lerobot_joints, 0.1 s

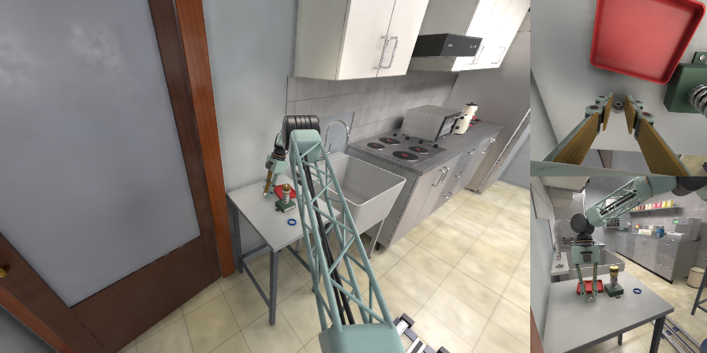R joints 30 68 52 16 68 -122, 947 -429 34, 2 28 -96, -100 9 0, 27. Torso joints 146. Camera 55 161 780, 73 -47 -51, -54 -84 0
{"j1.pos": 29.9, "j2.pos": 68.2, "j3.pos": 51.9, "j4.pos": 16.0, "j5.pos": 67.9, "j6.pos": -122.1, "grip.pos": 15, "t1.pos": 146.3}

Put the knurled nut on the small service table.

{"j1.pos": 30.0, "j2.pos": 68.6, "j3.pos": 51.7, "j4.pos": 16.2, "j5.pos": 67.8, "j6.pos": -122.1, "grip.pos": 12, "t1.pos": 146.3}
